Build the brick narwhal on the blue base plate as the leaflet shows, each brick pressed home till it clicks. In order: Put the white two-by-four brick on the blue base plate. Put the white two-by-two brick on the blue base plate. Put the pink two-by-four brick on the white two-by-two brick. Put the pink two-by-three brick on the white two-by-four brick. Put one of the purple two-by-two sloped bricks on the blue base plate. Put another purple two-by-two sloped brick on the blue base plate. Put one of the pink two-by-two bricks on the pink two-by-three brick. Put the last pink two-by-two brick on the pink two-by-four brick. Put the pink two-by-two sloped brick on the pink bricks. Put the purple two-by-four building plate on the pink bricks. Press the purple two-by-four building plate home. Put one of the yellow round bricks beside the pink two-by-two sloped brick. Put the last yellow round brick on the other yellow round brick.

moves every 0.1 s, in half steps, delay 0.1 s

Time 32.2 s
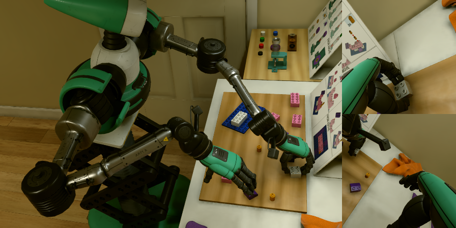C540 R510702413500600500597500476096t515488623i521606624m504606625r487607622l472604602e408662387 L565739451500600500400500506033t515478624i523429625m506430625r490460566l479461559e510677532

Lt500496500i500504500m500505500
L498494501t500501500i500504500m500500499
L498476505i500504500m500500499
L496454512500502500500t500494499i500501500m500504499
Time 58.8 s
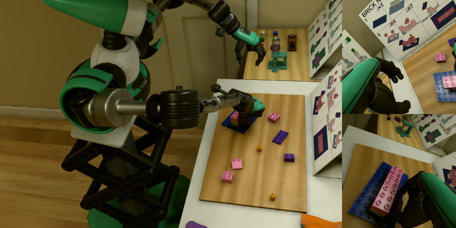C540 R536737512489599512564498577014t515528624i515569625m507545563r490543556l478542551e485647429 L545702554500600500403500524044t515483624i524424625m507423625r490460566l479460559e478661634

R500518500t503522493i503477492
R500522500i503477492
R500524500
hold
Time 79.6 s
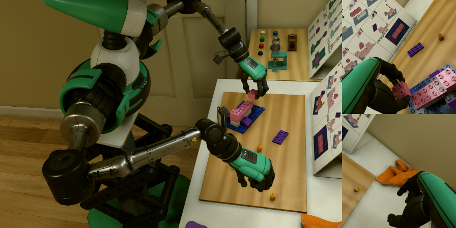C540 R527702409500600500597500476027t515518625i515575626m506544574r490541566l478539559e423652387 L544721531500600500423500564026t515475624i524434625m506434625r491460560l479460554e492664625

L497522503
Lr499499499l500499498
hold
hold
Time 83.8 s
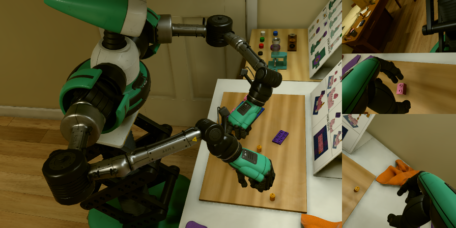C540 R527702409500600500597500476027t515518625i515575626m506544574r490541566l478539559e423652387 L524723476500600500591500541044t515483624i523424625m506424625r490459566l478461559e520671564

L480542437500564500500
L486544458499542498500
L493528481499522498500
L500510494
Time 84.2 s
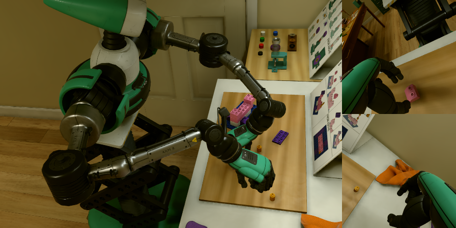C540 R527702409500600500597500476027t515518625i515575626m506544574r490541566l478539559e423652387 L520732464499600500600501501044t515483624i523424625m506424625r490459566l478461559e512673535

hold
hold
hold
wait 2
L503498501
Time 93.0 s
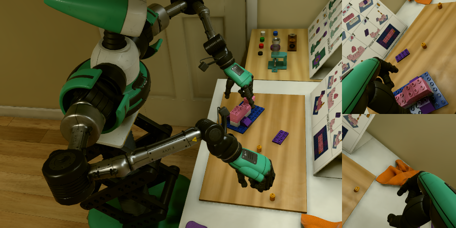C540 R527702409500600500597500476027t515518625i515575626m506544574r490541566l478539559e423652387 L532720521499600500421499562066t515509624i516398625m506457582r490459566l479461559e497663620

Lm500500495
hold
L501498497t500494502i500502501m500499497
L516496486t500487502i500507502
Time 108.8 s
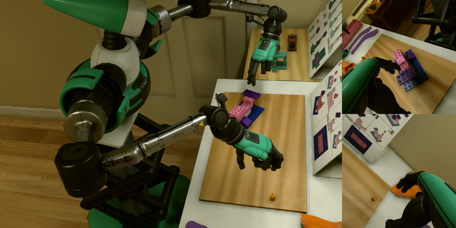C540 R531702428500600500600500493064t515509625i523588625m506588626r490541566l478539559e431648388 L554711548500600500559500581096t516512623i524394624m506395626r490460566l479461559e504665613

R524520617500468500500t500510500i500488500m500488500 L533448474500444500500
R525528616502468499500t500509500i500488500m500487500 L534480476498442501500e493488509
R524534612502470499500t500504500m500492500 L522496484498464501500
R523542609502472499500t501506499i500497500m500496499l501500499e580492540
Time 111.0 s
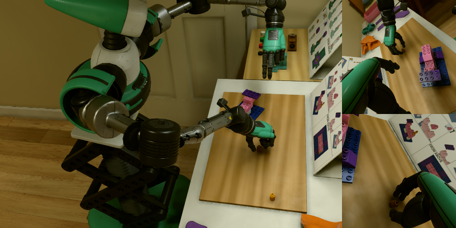C540 R542739478500600500592500539024t515528624i523566626m506567625r490541566l479539560e472653408 L561702542499600500524500597096t516512623i524394624m506394625r490460566l479461559e504661614

Rt500504500i500495500m500495500
Rt500504500i500495500m500495500
Rt500504500i500495500m500495500
Rt500504500i500494500m500495500
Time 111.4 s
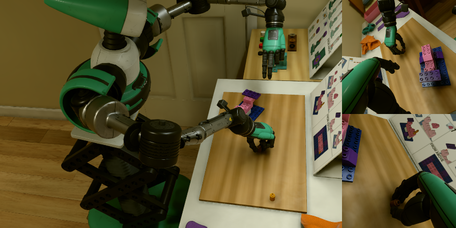C540 R542740478500600500592500539012t515533624i524560626m506560625r490541566l479539560e472654408 L560702543500600500524500597096t516512623i524394624m506394625r490460566l479461559e503661614

Rt500499500i500499500m500495500
Ri500500499m500495500
Rt501506498i499495498m500499499
R498480501t501512497i499493498m500499498r500500498l500500498
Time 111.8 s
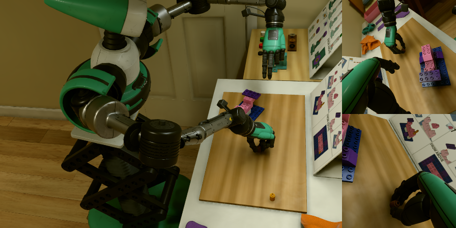C540 R542740478500600500592500539011t515532625i524559626m506556626r490541566l479539560e472654408 L560702543500600500524500597096t516512623i524394624m506394625r490460566l479461559e503661614

R497454503i499494499r500500497l501500497
R491430518500494500500m500498499
R481418536498484501500i499493498m500497499r500500497l501501497e494452506
R469420564498474501500r500500497e502446518
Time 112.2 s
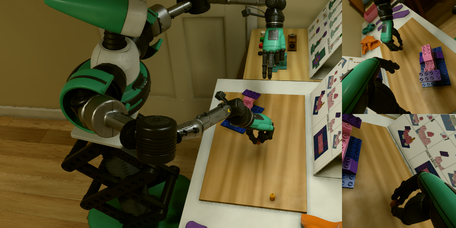C540 R541730480500600500591500541008t514535624i524558626m506557625r490540563l479539557e471650408 L560702542499600500524500597096t516512623i524394624m506394625r490460566l479461559e504661614

R458432587499464503500t502510497i498492497m500495498l500500498
R453452601501460504500r500500497l500500498
R450470606501458504500t503511497i498492497l500500498
R454486594501462502500t503512496r500501497l500501498e531492540
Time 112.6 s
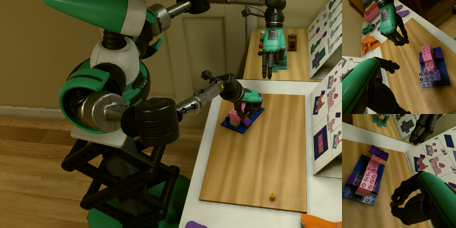C540 R532717499499600500578501563007t514535624i524557626m506557625r490540560l479540554e473641413 L560702543500600500524500597096t516512623i524394624m506394625r490460566l479461559e503661614

R464498578501468502500l500501498
R475512551501478502500r500501498
R488526525
R496524508
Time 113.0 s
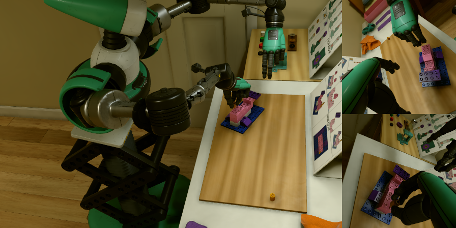C540 R525717513498600499563502578007t514535624i525557626m506556625r490541557l478541552e479641420 L560702543500600500524500597096t516512623i524394624m506394625r490460566l479461559e503661614

R498510501502500499500r500501499l500501499
R500500500
hold
hold
hold
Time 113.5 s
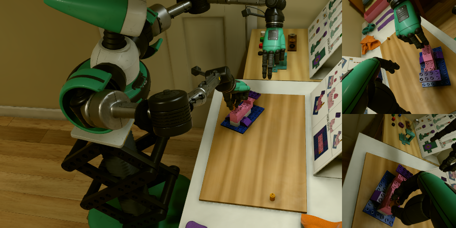C540 R525720513498600500563502578007t514535624i525557626m506556625r490542556l478542551e480643421 L560702543500600500524500597096t516512623i524394624m506394625r490460566l479461559e503661614

hold
hold
hold
Rt504512497i498491497r499501500
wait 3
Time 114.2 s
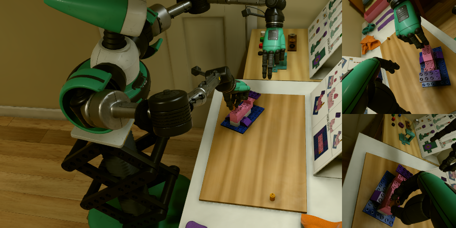C540 R525720513498600500563502578007t515535625i525558626m506556625r490543556l478542551e480643421 L560702543500600500524500597096t516512623i524394624m506394625r490460566l479461559e503661614

hold
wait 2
R497508497508498499500
R494516496515498499500
R494516496
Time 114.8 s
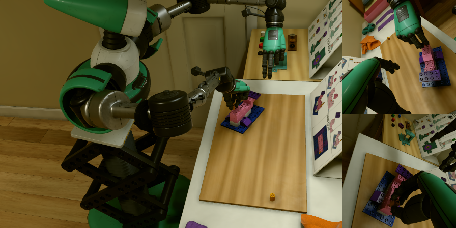C540 R525720513498600500563501578007t515535625i525558626m506556625r490543556l478542551e479644420 L560702543500600500524500597096t516512623i524394624m506394625r490460566l479461559e503661614

R499510498504500501500i497490496
hold
hold
hold
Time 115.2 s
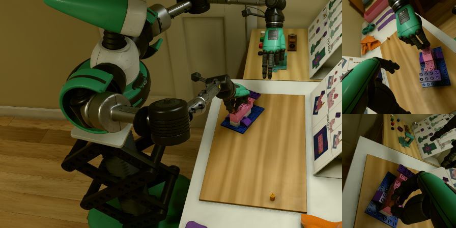C540 R525723513498600507562496578007t515535625i525557626m506556625r490543556l478542551e479647418 L560702542500600500524500597096t516512623i524394624m506394625r490460566l479461559e503661614

hold
hold
hold
Rm500498499
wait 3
R501500502
hold
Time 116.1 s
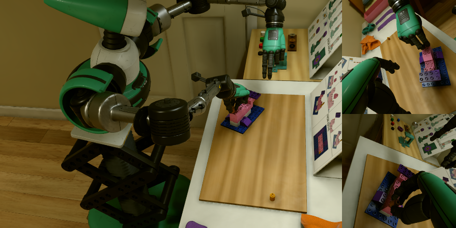C540 R525723513498600507562496578007t515535625i524558626m506556625r490543556l478542551e479647418 L560702543499600500524500597096t516512623i524394624m506394625r490460566l479461559e503661614

hold
hold
hold
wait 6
R501504502
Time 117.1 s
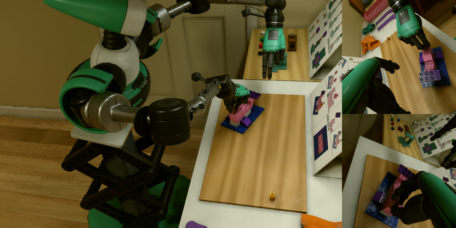C540 R525723513498600507562496578007t515535625i524557626m506556625r490543556l478542551e479647418 L560702542500600500524500597096t516512623i524394624m506394625r490460566l479461559e503661614

R501508502
R498508501
R500508500
hold
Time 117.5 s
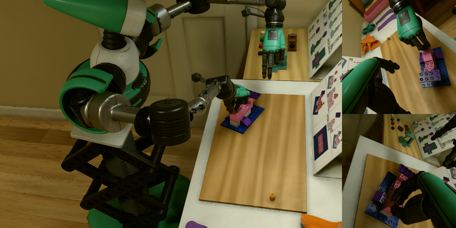C540 R525724513498600507562496578007t515535625i524557626m506556625r490543556l478542551e479647418 L560702542500600500524500597096t516512623i524394624m506394625r490460566l479461559e503661614

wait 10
R500502500t502506498i499495498m500499500
R500500500t501500500i500499500m500499500
Rt500499500i500501500m500501500
R500498500t500499500i500502500m500502500
R498492501t500498500i500502500m500503500e498490501
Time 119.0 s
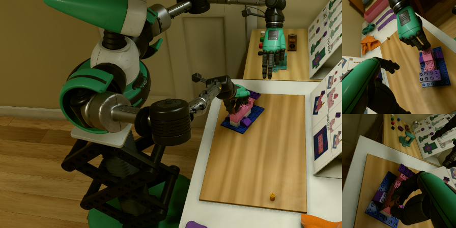C540 R525724513498600507562496578010t515533625i525559626m506556625r490543556l478542551e479647418 L560702543499600500524500597096t516512623i524394624m506394625r490460566l479461559e503661614

R499482498t500498500i500503500m500504500e496484499
R500468494500502500500t500494500i499507500m500508500r500498503l500498503
R504458480500506500500t500500499i499502499m500502500r501497504l500499503
R511462447499516498500t500496500i499505500m500506501r500498506l501498505
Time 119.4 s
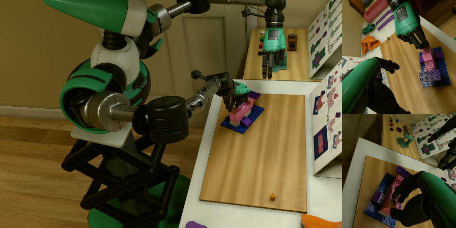C540 R525719512498600507563496577020t515529625i524564626m506563625r490542558l478541552e478645418 L560702543499600500524500597096t516512623i524394624m506394625r490460566l479461559e503661614

R517474414497526499500t500497500i500503500e451482449
R521486391497532499500m500504500l500500503e443490446
R523494384498534501500r500500502l500500503e439496447
R524500381496536501500r500500502l500500502
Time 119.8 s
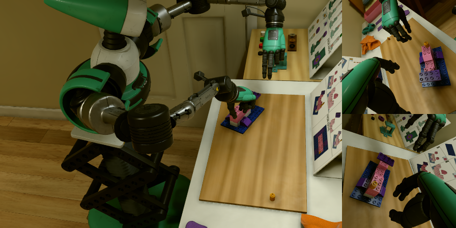C540 R529715494500600506577496564026t515526625i524567626m506567625r490540563l478540557e469642408 L560702542499600500524500597096t516512623i524394624m506394625r490460566l479461559e503661614

R524502381496536501500r500500502
R526504381496536501500r500500502l501500501
R526508381496536501500
R525514383496536499500e458510476
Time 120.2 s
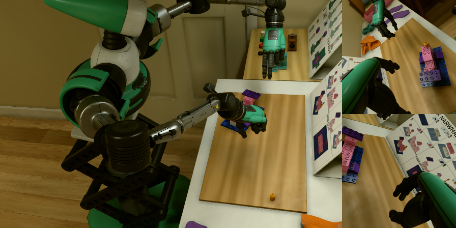C540 R534715469500600504591498542026t515526625i524567626m506567625r490540565l479540559e456644398 L560702543499600500524500597096t516512623i524394624m506394625r490460566l479461559e503661614

R525518383496536499500l500499501e464508481
R526522385496536501500
R525528388496534501500
R522538399496530501500
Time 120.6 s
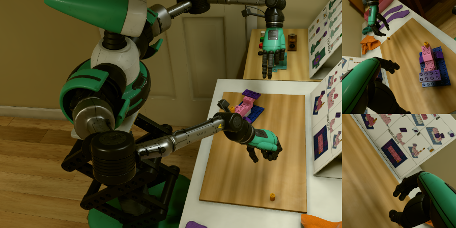C540 R539719447501600502598499520027t515526625i524567626m506567625r490540566l479539560e448647394 L560702543500600500524500597096t516512623i524394624m506394625r490460566l479461559e503661614

R519546415498526501500e493534492
R511550441498518501500
R505548466498510501500
R504530486
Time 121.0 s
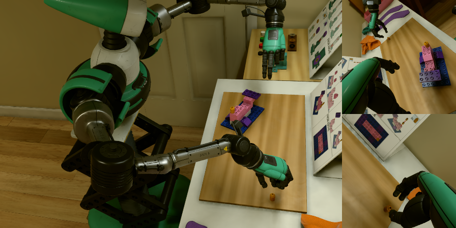C540 R542730428500600500600500501027t515526625i524567626m506567625r490540566l478539560e446653392 L560702542500600500524500597096t516512623i524394624m506394625r490460566l479461559e503661614

R501510497499502498500
hold
hold
hold
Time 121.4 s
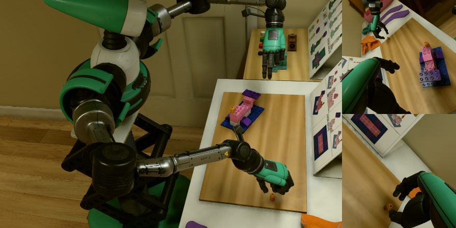C540 R543732427500600500600500500027t515526625i524567626m506567625r490540566l478539560e447654392 L560702543500600500524500597096t516512623i524394624m506394625r490460566l479461559e503661614

R500500500
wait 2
R496510501500502500500
R495524504500506500500
R495532504
R498530501t500504500i500496500m500498500
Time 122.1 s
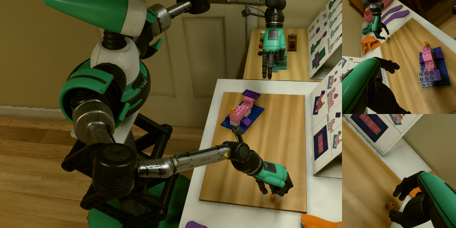C540 R542734428500600500600500498027t515526625i524567626m506567625r490540566l478539560e447655392 L560702542500600500524500597096t516512623i524394624m506394625r490460566l479461559e503661614

R500522500t500506500i500494500m500495500
R500510500t500506500i500494500
Rt500506500i500494500m500495500
Rt500505500i500494500m500495500
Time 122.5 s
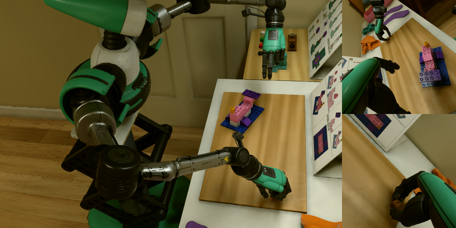C540 R542739428500600500600500497017t515531625i524562626m506563625r490540566l478539560e448657392 L560702542499600500524500597096t516512623i524394624m506394625r490460566l479461559e503661614

Rt500505500i500494500m500495500
Rt500501500i500493500m500499500
Rt500505498i499497499m500499499
Rt501510497i498497498m500497498r500500498l501501498
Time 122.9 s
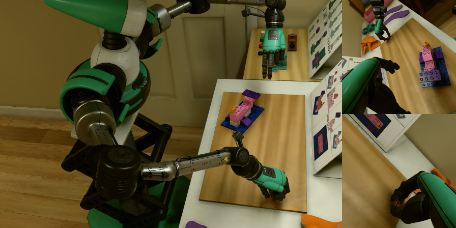C540 R542739428500600500600500497009t515534625i525556627m507560626r490540566l478539560e448657392 L560702543500600500524500597096t516512623i524394624m506394625r490460566l479461559e503661614

R498496501t501511497m500496498r500500497
R499474503t501509497l501500497
R497446510500496500500i499496498r500500497l501500497e491476499
R493426534501488502500i499495498r500500497
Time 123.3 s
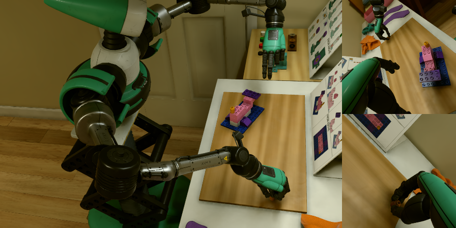C540 R542739428500600500600500497008t515536625i524557626m507560625r490540564l479540558e448657392 L560702542499600500524500597096t516512623i524394624m506394625r490460566l479461559e503661614

R486420562499480503500t501507498r500500497l500500498
R481428591499472503500t501509497m499495498r500500497l500500498
R477440612501466502500t501510497i499495498m499494498l500500498e522470514
R475454623501462504500t501511497i499494498r500501497l500501498e534470520
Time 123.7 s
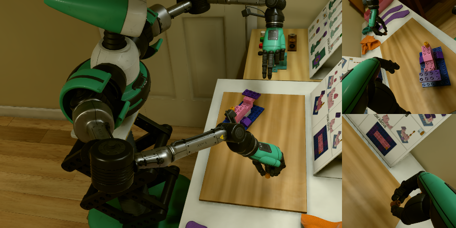C540 R540722440500600500599500510008t515536624i524557625m506560625r490540560l479539555e447651392 L560702542500600500524500597096t516512623i524394624m506394625r490460566l479461559e503661614

R474464627501460504500l500501498e543472525
R473474630501460502500e549476532
R474478632501460502500r500501499l500501499
R471484631499460503500t501509497i499496499l500501499
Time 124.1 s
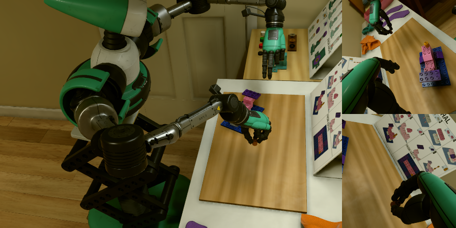C540 R534714466498600500593502537007t515536624i524556625m506560625r490541557l478540552e455645398 L561702542500600500524500597096t516512623i524394624m506394625r490460566l479461559e503661614

R471488631499460504500t501510497i499495499r500501499e566486551
R473492630501460504500i499495498m500494497r500501499e567486559
R476496627501462502500r500502499e562488563
R477500610501466502500e555498561
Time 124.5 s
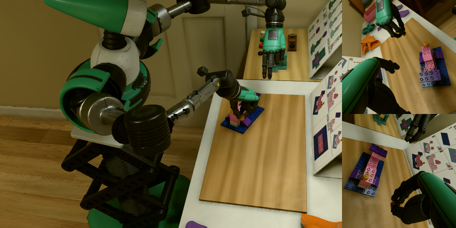C540 R529711490496600498580505560007t515536624i524556626m506560625r490542556l478541551e469641409 L560702542500600500524500597096t516512623i524394624m506394625r490460566l479461559e503661614

R481504587501472502500e543504551
R489516555502484499500
R495526527502492499500
R496520508
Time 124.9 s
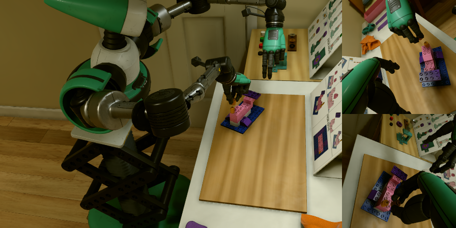C540 R525712511495600496564506576007t515536624i524556625m506560625r490543556l478541551e479641420 L561702543500600500524500597096t516512623i524394624m506394625r490460566l479461559e503661614

R500508500
hold
hold
R500498500
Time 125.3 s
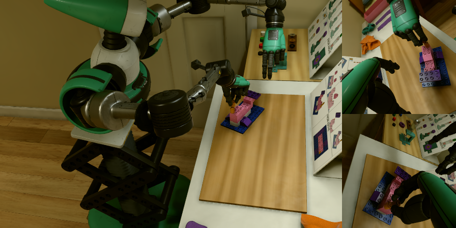C540 R525715513495600497563505578007t515536624i524556625m506560625r490543556l478541551e480643421 L560702542500600500524500597096t516512623i524394624m506394625r490460566l479461559e503661614

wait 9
Rt500511497
R496502499501500496500
R490506501501500489500
R488508502500500487500
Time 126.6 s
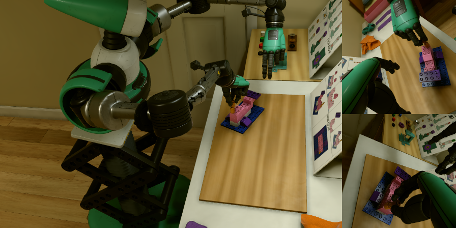C540 R525716513498600497563504578007t515536625i524556625m506560625r490543556l478541551e480643421 L561702543499600500524500597096t516512623i524394624m506394625r490460566l479461559e503661614

R492506501499500492500
R496504501
hold
hold
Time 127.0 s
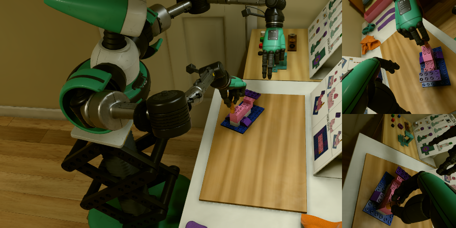C540 R523717514502600497563501578007t515536625i524556625m506560625r490543556l478541551e479643420 L560702543500600500524500597096t516512623i524394624m506394625r490460566l479461559e503661614

hold
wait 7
R500504500
R500506500
hold
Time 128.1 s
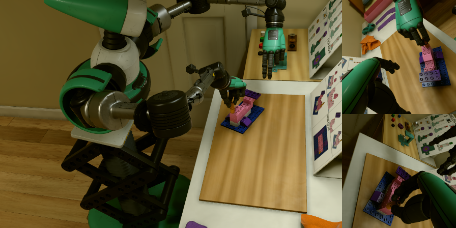C540 R523717514502600497563501578007t515536625i524556625m506560625r490543556l478541551e479643420 L560702543500600500524500597096t516512623i524394624m506394625r490460566l479461559e503661614

hold
hold
hold
R499502498
hold
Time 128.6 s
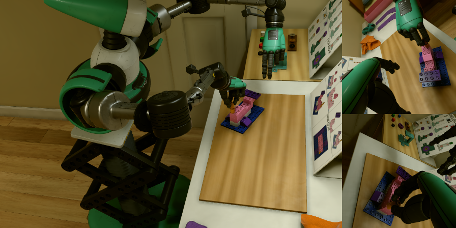C540 R523717514503600497563501578007t515536625i524556625m506560625r490543556l478541551e479643420 L560702542500600500524500597096t516512623i524394624m506394625r490460566l479461559e503661614

hold
R500502500
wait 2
Rt500509497i499497499m500495498
R502500499t500503499i500499500m500498500
R506502498503500503500t500499500i500501500m500501500
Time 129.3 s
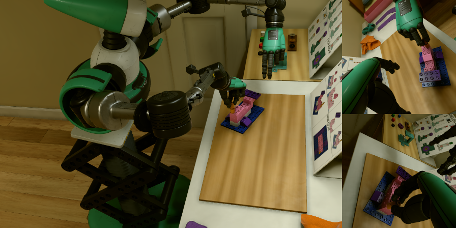C540 R523717514503600497563501578007t515536625i524556625m506560625r490543556l478541551e479643420 L560702542500600500524500597096t516512623i524394624m506394625r490460566l479461559e503661614

R511506494504500505500t500503499i499499500m501500500r500497510l501498508
R509508495t501510497i499497499m500497499r500497509l501498507
R504504499501500502500t501515495i498494498m500494497r500499504l501499503
Rt501513497i499494498r500500497l500500498
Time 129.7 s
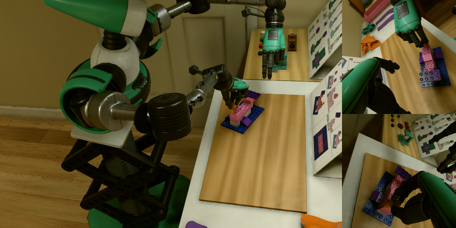C540 R525718513500600499563501578009t515535625i524557626m506561625r490541561l479540555e479644420 L560702543500600500524500597096t516512623i524394624m506394625r490460566l479461559e503661614

Rt501513496i499493498m500493497r500500497
Rt502514495i499493497r500500497l500501498
Rt502515494m499492497r500500497l501501498
Rl501501498
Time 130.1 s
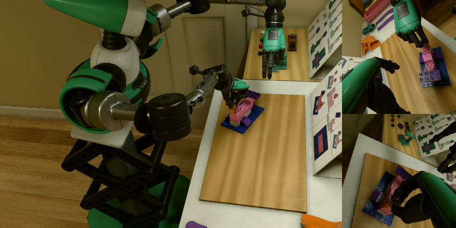C540 R525718513500600499563501578007t515537624i524556625m507561625r491540560l479540555e479644420 L560702542500600500524500597096t516512623i524394624m506394625r490460566l479461559e503661614

Rr499501497l500501498
hold
R500502500
R500506500t502515495r500501499l500501499
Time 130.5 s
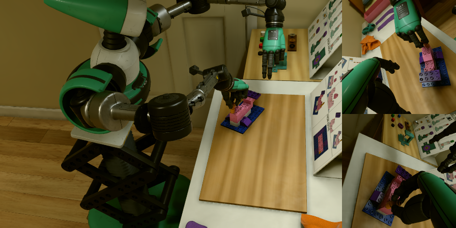C540 R525718513500600499563501578006t515537624i524556625m506560625r490541557l478541552e479644420 L560702543500600500524500597096t516512623i524394624m506394625r490460566l479461559e503661614

R500508500
R500510500
R500510500
R501510497
